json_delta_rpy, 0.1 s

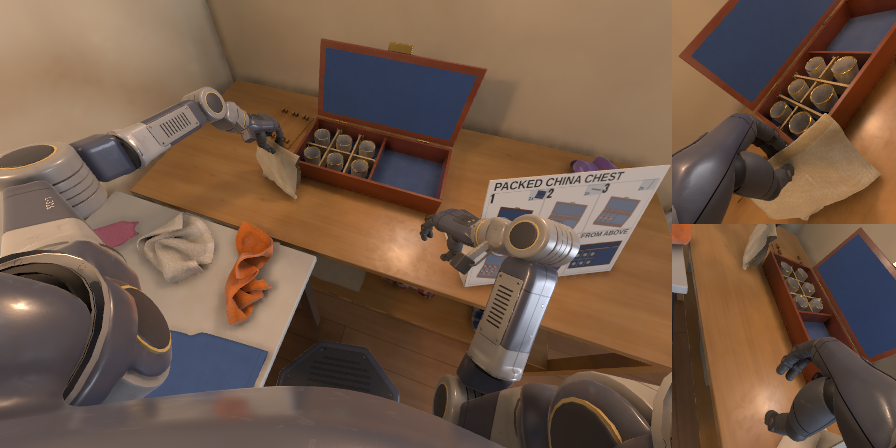R 405 -175 932, 0 0 -100, 82 58 0, 46, tips 14 16 124, 24 77 125, 7 77 125, -10 40 66, -21 39 60. L 654 286 927, 6 -4 -100, -82 57 -7, 0, tips 15 -44 122, 22 -59 125, 5 -58 124, -10 -43 56, -22 -41 51. Base. Head 9 59. Camera 101 12 1476, 51 8 -86, 16 -99 0

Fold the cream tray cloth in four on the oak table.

{}
